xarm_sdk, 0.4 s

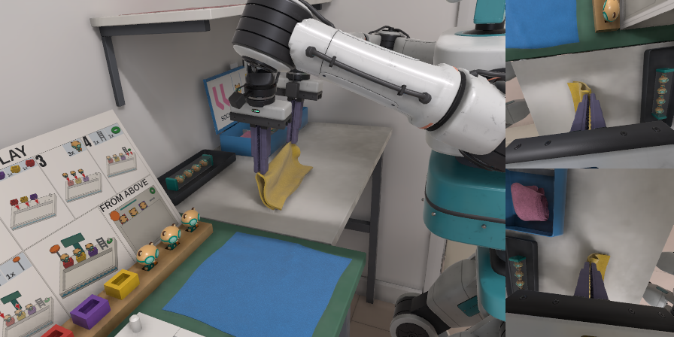R 498 -166 96, 10 9 -99, -99 -1 -10, 4. L 495 41 95, 10 -8 -99, 99 2 10, 5. Base. Camera 110 786 459, 44 -80 -40, -89 -45 -8
right.set_servo_cartesian([497.9, -166.5, 95.7, -174.2, 5.1, -88.9])
right.set_gripper_position(24)
left.set_servo_cartesian([495.3, 40.6, 95.1, 174.0, 4.9, 90.6])
left.set_gripper_position(34)
base.move(0.0, 0.0, 0.0)

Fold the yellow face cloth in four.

right.set_servo_cartesian([540.6, -165.7, 42.9, -178.4, 5.1, -89.3])
right.set_gripper_position(0)
left.set_servo_cartesian([537.0, 40.9, 43.4, 178.5, 5.0, 90.9])
left.set_gripper_position(47)
